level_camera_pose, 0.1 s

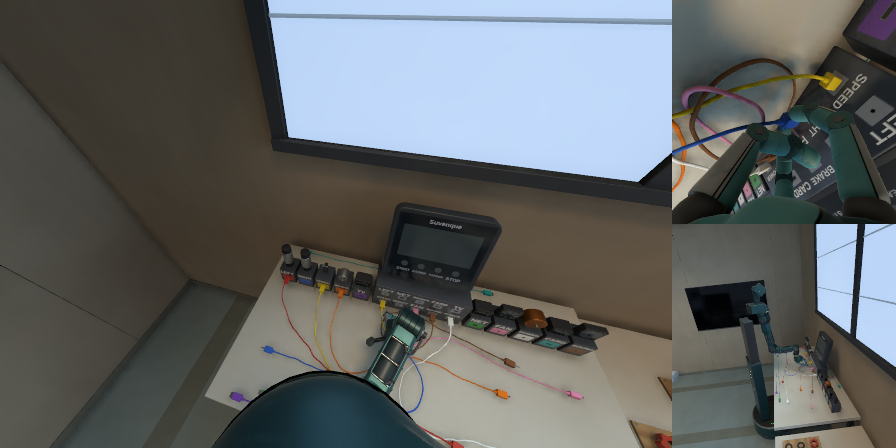R 216 803 308, 21 76 61, 24 -65 72, 25, tips 0 30 106, 14 8 150, -15 8 151. Base. Head -8 45. Camera 848, 0 71 70, 100 0 0
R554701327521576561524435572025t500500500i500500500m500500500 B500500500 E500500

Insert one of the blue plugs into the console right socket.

R555702330519576562522435573010i481488487m521488487
